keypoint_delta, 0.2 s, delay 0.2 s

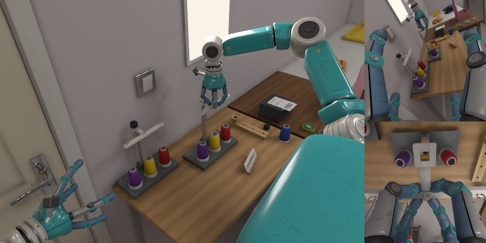R 90 576 921, 3 100 -3, 100 -3 -1, 15, tips 0 -15 122, 17 0 122, 0 14 122, -15 0 122. L -234 496 442, 57 11 82, 79 -33 -51, 126, tips 0 73 123, 73 0 123, 0 -73 123, -73 0 123. Base. Camera 821, -3 58 82, 100 5 0

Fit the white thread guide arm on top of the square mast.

R500512501515500499486501499t500531475i461498464m500463467r539498464 L500500500
